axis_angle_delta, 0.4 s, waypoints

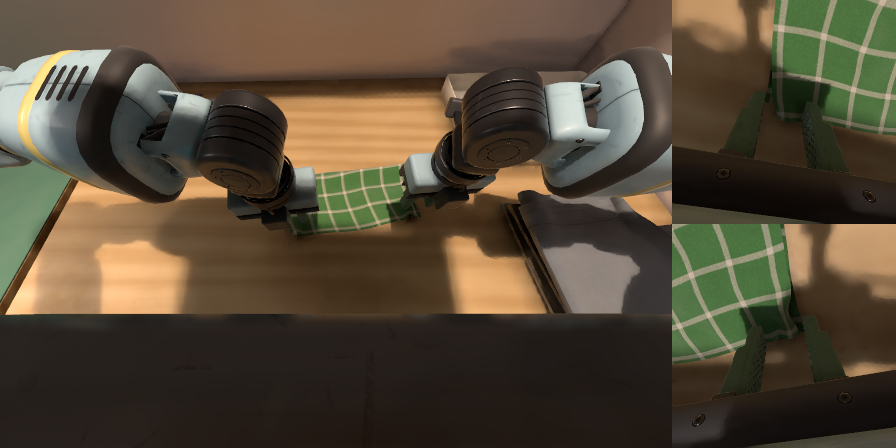R 449 -144 843, 20 9 -98, 14 -99 -6, 33. L 416 78 841, 20 -3 -98, 11 -99 5, 33. Base. Head 0 62. Camera 201 0 1219, 47 0 -88, 0 -100 0

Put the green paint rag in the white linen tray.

right position: 0.1 0.5 4.7; rotation: -0.52 -0.85 0.00 1.0; gripper: 3.8
left position: 0.7 1.8 5.7; rotation: 0.68 -0.09 -0.73 1.6
base: 0.0 0.0 0.0
